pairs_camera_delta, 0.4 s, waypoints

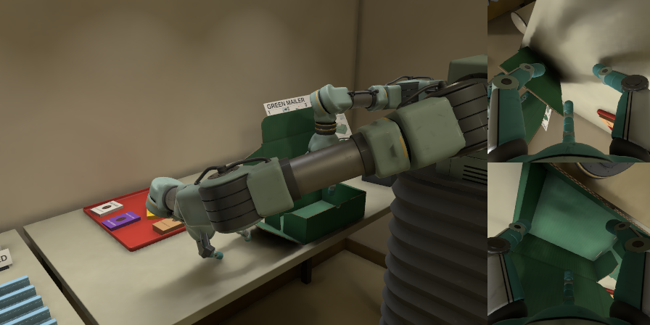R 235 56 1229, 3 94 33, -79 23 -57, 124, tips 0 -70 147, 60 35 147, -60 35 147. L -35 192 1062, 55 49 67, -57 81 -13, 84, tips 0 50 147, 43 -25 147, -43 -25 147. Base. Camera 1367, -3 -94 -33

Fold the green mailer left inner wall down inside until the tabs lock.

R: position x=-2 y=+26 z=+12 rotation rx=+0.0 ry=-0.5 rz=-0.2 grip=+1 thumb thumb_x=+0 thumb_y=+0 thumb_z=+0 index index_x=-1 index_y=+0 index_z=+0 middle middle_x=+1 middle_y=+0 middle_z=+0 | L: position x=+0 y=-1 z=+1 rotation rx=+0.3 ry=+0.2 rz=-0.4 grip=+1 thumb thumb_x=+0 thumb_y=+0 thumb_z=+0 index index_x=+0 index_y=+0 index_z=+0 middle middle_x=+0 middle_y=+0 middle_z=+0 | base forward=+0 left=+0 turn_left=+0.0
